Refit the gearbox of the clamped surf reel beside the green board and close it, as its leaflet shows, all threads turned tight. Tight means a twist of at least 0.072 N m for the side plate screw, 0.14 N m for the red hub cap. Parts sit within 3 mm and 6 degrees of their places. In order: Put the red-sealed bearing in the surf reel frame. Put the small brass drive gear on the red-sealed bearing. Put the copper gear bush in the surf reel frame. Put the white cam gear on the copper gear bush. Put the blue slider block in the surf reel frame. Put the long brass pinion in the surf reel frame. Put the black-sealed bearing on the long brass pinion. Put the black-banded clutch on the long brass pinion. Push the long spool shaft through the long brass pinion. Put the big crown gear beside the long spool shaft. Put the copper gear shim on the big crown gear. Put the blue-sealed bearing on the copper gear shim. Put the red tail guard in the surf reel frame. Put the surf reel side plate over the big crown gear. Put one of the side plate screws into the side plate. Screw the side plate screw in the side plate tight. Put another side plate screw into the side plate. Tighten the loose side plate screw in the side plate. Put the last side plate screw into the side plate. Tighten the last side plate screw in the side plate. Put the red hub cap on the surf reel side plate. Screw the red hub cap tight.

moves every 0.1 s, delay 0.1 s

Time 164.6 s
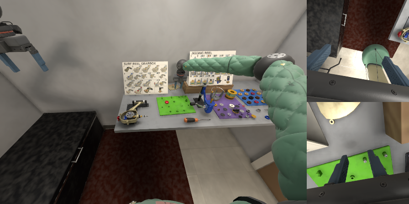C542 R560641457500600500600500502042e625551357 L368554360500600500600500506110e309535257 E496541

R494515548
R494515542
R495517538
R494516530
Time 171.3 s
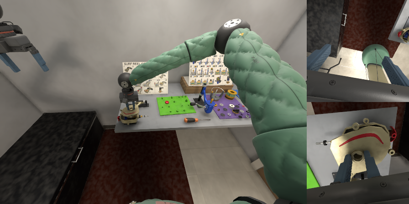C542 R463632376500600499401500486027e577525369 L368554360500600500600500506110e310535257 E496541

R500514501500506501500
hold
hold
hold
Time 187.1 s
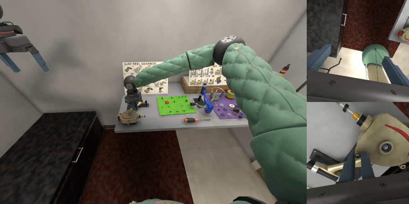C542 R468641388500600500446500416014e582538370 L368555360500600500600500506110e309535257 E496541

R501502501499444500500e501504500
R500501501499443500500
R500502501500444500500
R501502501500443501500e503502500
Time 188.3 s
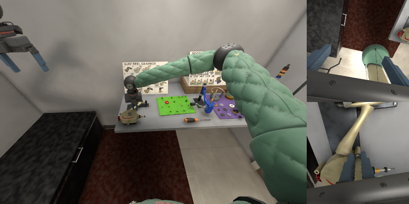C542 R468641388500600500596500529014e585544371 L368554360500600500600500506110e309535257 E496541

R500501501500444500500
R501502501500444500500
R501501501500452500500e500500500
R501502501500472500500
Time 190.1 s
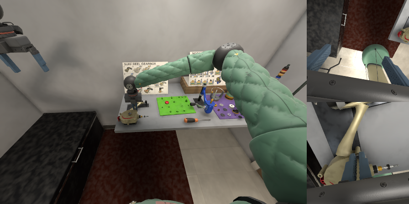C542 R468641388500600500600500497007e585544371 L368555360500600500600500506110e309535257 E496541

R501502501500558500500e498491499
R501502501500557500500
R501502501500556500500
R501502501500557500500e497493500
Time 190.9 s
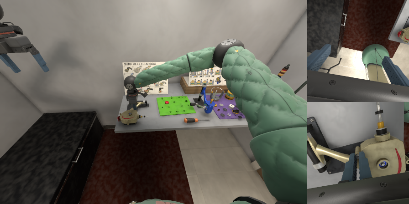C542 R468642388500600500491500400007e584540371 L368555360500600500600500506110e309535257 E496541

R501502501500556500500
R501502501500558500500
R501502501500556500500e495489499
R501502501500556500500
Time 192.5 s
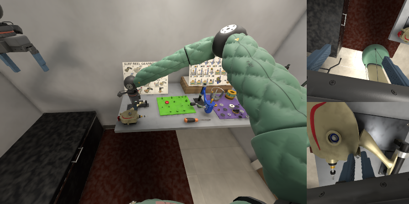C542 R469641388500600500452500588014e579530370 L368554360500600500600500506110e310535257 E496541

R500501501500443500500
R501502501500443500500
R501502501500443500500e502507501
R501502501500443500500
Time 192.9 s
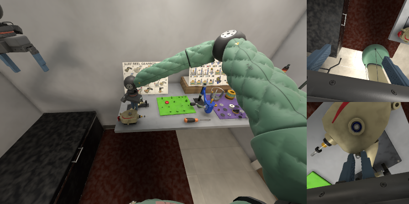C542 R468641388500600500403500526014e581534370 L368554360500600500600500506110e309535257 E496541

R501501501500444500500
R501502501500443500500e501506501
R500501501500444500500
R501502501500443500500
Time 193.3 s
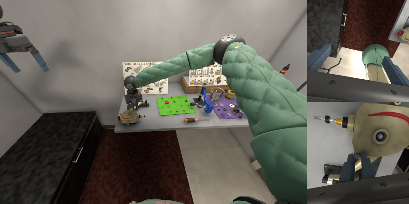C542 R468642388500600500414500448014e582537370 L368555360500600500600500506110e309535257 E496541

R501502501500443500500e502504500
R501502501500444500500
R500501501500444500500
R501501501499443500500e502503500
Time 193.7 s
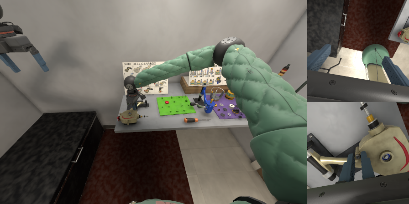C542 R468641388500600500478501402014e583539371 L368554360500600500600500506110e309535257 E496541

R501502501499443500500
R501502501500443500500
R501502501500444500500e502502500
R501501501500443500500
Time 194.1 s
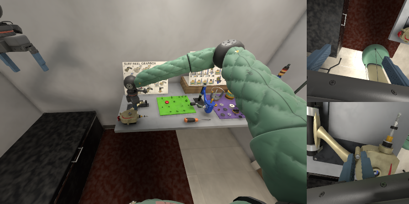C542 R468641388500600500556500417014e584542371 L368554360500600500600500506110e309535257 E496541

R500501501500443500500
R500502501500443500500e499503501
R501502502500444500500
R501502501499443500500
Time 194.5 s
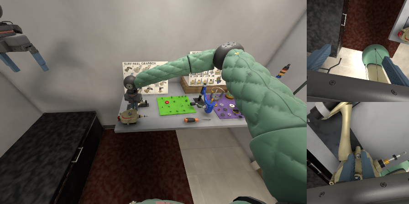C542 R468641388500600500599500483014e585544371 L368554360500600500600500506110e309535257 E496541

R502503500499443500500e499503500
R501501501500443500500
R501501501500443500500
R501502501500443500500e501501500
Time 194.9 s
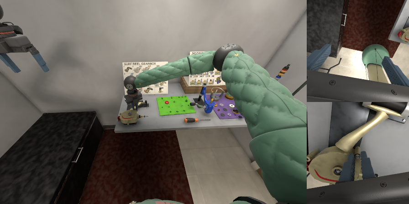C542 R468641388500600500580500560014e585545371 L368554360500600500600500506110e309535257 E496541

R500502501500457500500
R500501501500479500500
hold
hold
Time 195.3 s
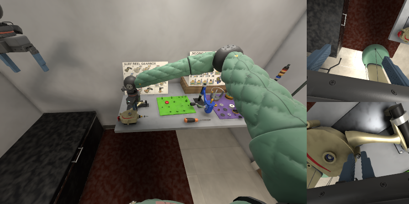C542 R468641388500600500533500594014e586546371 L368554360500600500600500506110e309535257 E496541

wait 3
R501501501
hold
hold
R501502501500503500486
R501502501500522500500
R501502501500543500500e498495500
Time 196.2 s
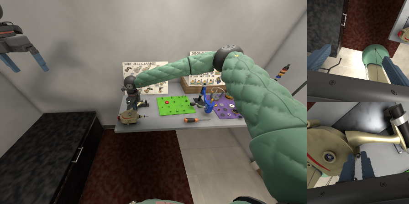C542 R468641388500600500535500594014e586546371 L368554360500600500600500506110e309535257 E496541

R501501501500555501500
R501501501500556501500
R501501501500557500500e496495500
R501501502500556500500
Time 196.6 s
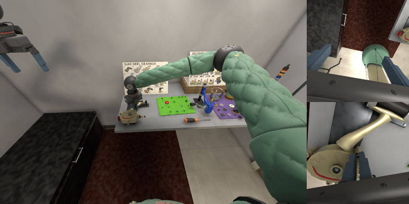C542 R468642388500600500587500550007e586546371 L368555360500600500600500506110e309535257 E496541

R501502502500557500500e496493500
R501502502500556500500
R501502502500557500500e496493500
R501502502500557500500
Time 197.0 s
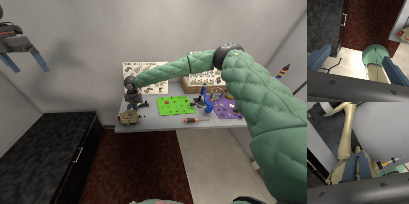C542 R468642388500600500596500473007e585544371 L368555360500600500600500506110e309535257 E496541

R501502501500557500500e498491499
R501502501500558500500
R501502501500557500500
R501502501500556500500
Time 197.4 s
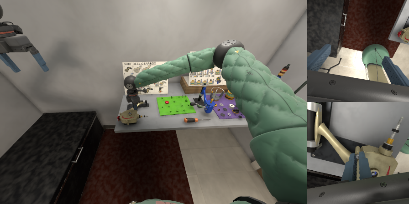C542 R468641388500600500546500411007e584541371 L368554360500600500600500506110e309535257 E496541

R502502501500557500500e495491500
R502502501500558500500
R501502501500557500500
R501502501500557499500e495491499
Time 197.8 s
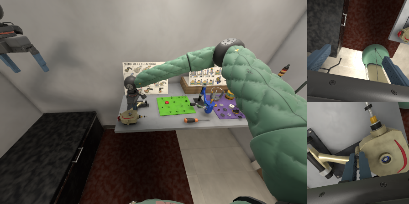C542 R468642388499600500468500405007e583540371 L368555360500600500600500506110e309535257 E496541

R501502501500557499500
R501502501500556500500
R501502501500557500500e495489499
R501502501500557500500
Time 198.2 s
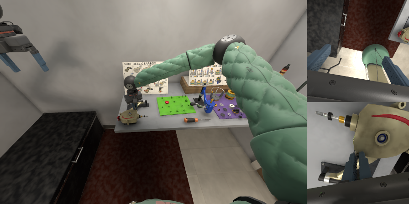C542 R468641388500600500409500459007e582537370 L368554360500600500600500506110e309535257 E496541

R501502501500556500500
R501502501500556500500e494489499
R501502501500557500500
R501502501500556500500
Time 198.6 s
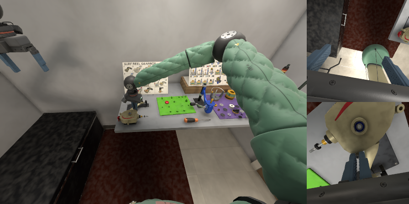C542 R468642388500600500407500537007e580533370 L368554360500600500600500506110e309535257 E496541

R501502501500556500500e493488498
R501502501499557500500
R501502501500537500510
R501502501500493500507
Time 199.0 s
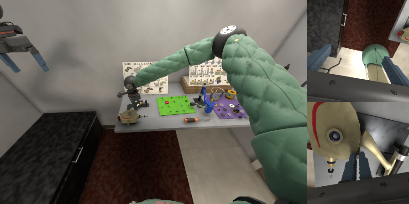C542 R468641388500600500463500593007e578529370 L368554360500600500600500506110e309535257 E496541

R501502501500459500500e502504501
R501502501500445500500
R500501501500444500500
R500502501499444500500
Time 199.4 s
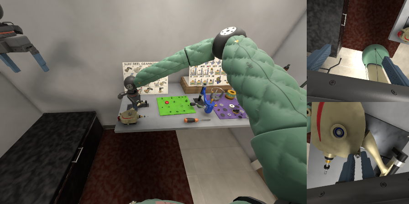C542 R469642388500600500432500573014e579531370 L368555360500600500600500506110e309535257 E496541

R501502501500444500500e502507501
R501501501500444501500
R501501501500443500500
R501502501500443500500e503504500
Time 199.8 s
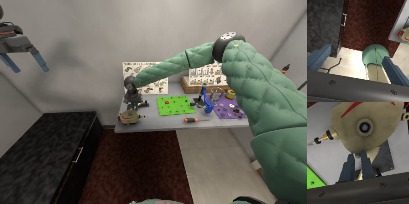C542 R468642388500600500400500502014e581535370 L368555360500600500600500506110e309535257 E496541

R500502501500442500500
R501501501500444500500
R501502501500444500500e501506501
R501502501500443500500
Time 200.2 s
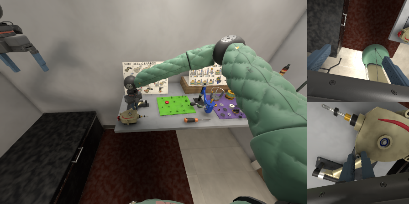C542 R468641388500600500429500429014e583538370 L368554360500600500600500506110e309535257 E496541

R500501501500443500500e502502500
R501502501499443500500
R501502501499443500500
R501502501500443500500e502502500
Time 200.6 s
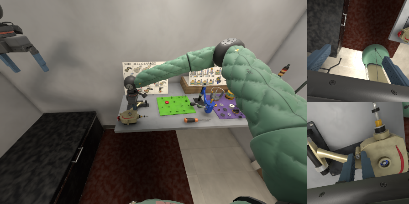C542 R468641388500600500503500400014e584540371 L368554360500600500600500506110e309535257 E496541

R501502501500443500500
R501501501500443500500
R501502501500443500500e502502500
R501501501500443500500
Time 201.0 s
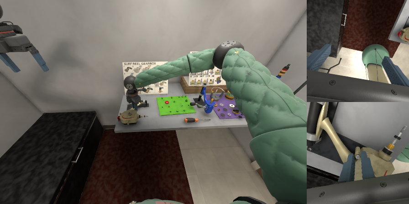C542 R468641388500600500575500433014e585543371 L368554360500600500600500506110e309535257 E496541

R500501501500444500500
R500502501499444500500e501501500
R501502501499443500500
R501502501500443500500
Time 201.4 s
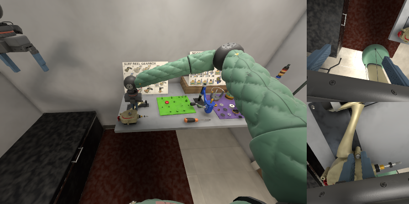C542 R468641388500600500600500508014e585544371 L368554360500600500600500506110e309535257 E496541

R501502501500444500500
R501502501500444500500e500499500
R501501501500446500500
R500501501500461500500
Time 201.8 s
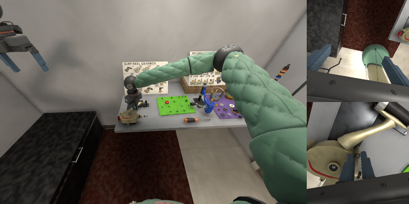C542 R468641388500600500563500578014e586546371 L368554360500600500600500506110e309535257 E496541

R501502501500483500500
hold
hold
R500501501500523500486
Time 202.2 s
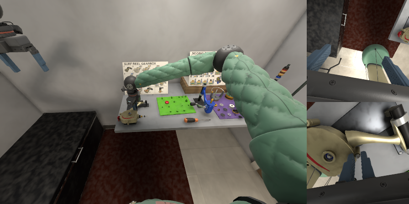C542 R469642388500600500532500595014e586546371 L368554360500600500600500506110e309535257 E496541

R500501501500545500500e498495500
R500502501500555500500
R500502501500557500500e497494500
R501502501500557500500
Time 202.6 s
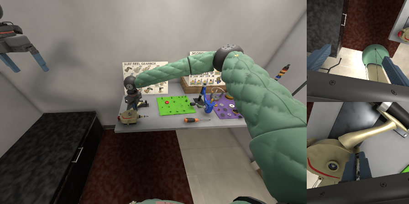C542 R468642388500600500574500567007e585546371 L368554360500600500600500506110e309535257 E496541

R501502501500558501500e497494500
R501502501500558501500
R501502501500557500500
R501502501500556500500e496495500
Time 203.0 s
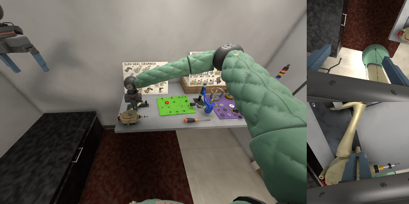C542 R468642388500600500600500491007e585545371 L368555360500600500600500506110e309535257 E496541

R501502501500556500500
R501502501500557500500e498491499
R501502501500558500500
R501502501500557500500
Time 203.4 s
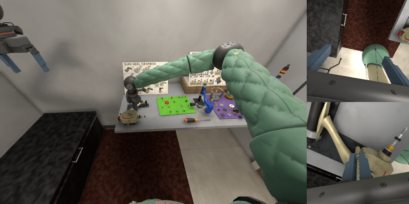C542 R468642388500600500563500422007e584542371 L368555360500600500600500506110e309535257 E496541

R501502501500556500500e496493500
R501501501500557500500
R501501501500556500500e497489499
R501501501500557500500
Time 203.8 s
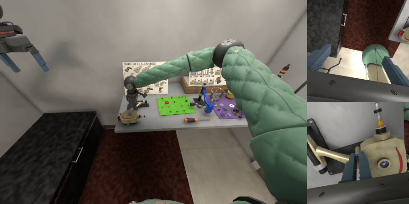C542 R468642388500600500487500401007e584541371 L368555360500600500600500506110e309535257 E496541

R501501501500556500500
R501501501500557500500
R501501501500557500500e495488499
R501501501500557500500
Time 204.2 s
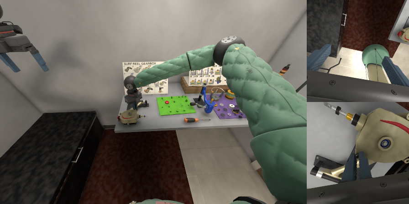C542 R468641388500600500420500441007e583538370 L368554360500600500600500506110e309535257 E496541

R501501501500558500500
R501501501499558500500e494490499
R501501501499556500500
R501501501500557500500
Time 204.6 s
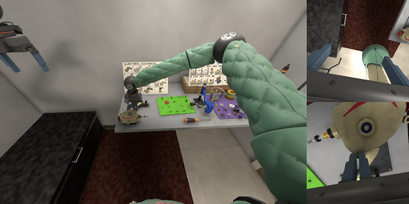C542 R468642388500600500401500517007e581534370 L368554360500600500600500506110e309535257 E496541

R501501501500557500500
R501501501500557500500e493486498
R501501501500557500500
R500501501500536500510
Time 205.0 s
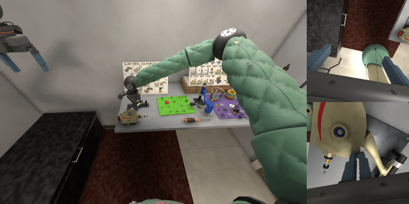C542 R468642388500600500446500584007e579531370 L368554360500600500600500506110e309535257 E496541

R500501501500495500507
R501501501500459500500
R502502501500445500500
R501502501500443500500e503507501
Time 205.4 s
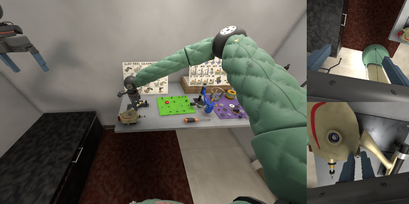C542 R468642388500600500449500586014e579531370 L368554360500600500600500506110e309535257 E496541

R500502501500444500500
R500501501500442500500
R501502501500443500500e502507501
R502502501500444500500
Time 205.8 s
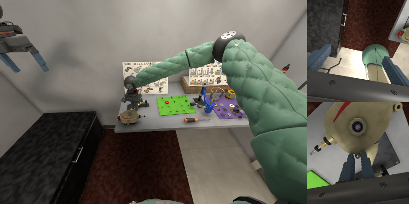C542 R468641388500600500402500522014e581535370 L368554360500600500600500506110e309535257 E496541

R501502501500443500500
R501502501500443500500e502503500
R500502501500443500500
R500501501500443500500
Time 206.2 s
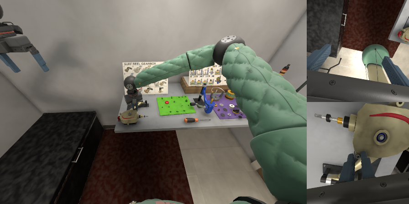C542 R468642388500600500416500445014e582538370 L368554360500600500600500506110e309535257 E496541

R501501501500444500500
R501501501500443500500e502502500
R501502501500443500500
R501502501499444500500
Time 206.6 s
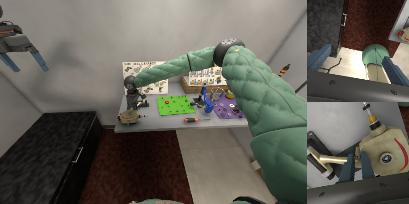C542 R468641388500600500483500401014e584540371 L368554360500600500600500506110e309535257 E496541

R501502501499443500500e500505501
R501502501500443500500
R500501501500443500500
R501502501500443500500e500502500
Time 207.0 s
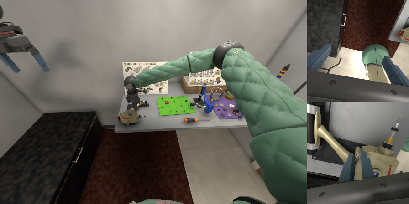C542 R468642388500600500559500419014e584543371 L368555360500600500600500506110e309535257 E496541

R501501501500443500500
R501502501500443500500
R501502501499444500500e501501500
R501502501499443500500
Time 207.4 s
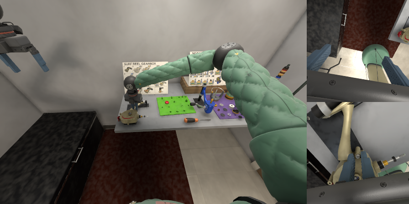C542 R468642388500600500599500487014e585544371 L368555360500600500600500506110e309535257 E496541

R501501501500443500500
R501502501500443500500
R501502501500444500500e500500500
R500502501500445500500
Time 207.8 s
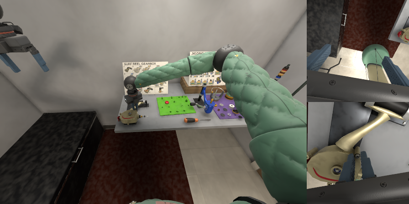C542 R469642388500600500577500564014e586546371 L368554360500600500600500506110e309535257 E496541

R500501501500461500500
R500501501500483500500
hold
hold
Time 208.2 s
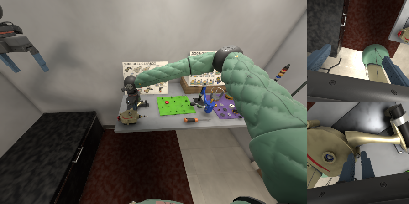C542 R468641388500600500533500594014e586547371 L368554360500600500600500506110e309535257 E496541

R501502501500523500486
R501502501500545500500e497494500
R501502501500555501500
R501502501500557501500
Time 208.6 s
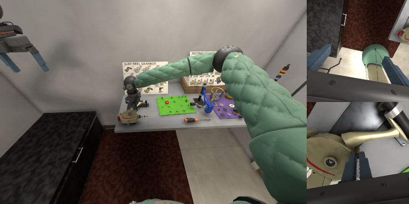C542 R468642388500600500559500581008e586546371 L368554360500600500600500506110e309535257 E496541

R501502501500557500500e497495500
R501502501499558500500
R501502501499558500500e496494500
R501502501500558500500
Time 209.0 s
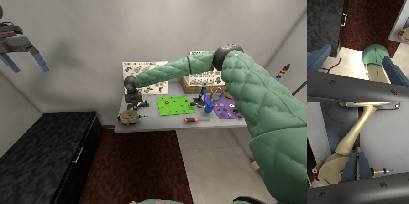C542 R468642388500600500599500513007e585545371 L368554360500600500600500506110e309535257 E496541

R501502501500556500500
R501502501500557500500e497494500
R501502501500557500500
R501502501500557500500e498491499
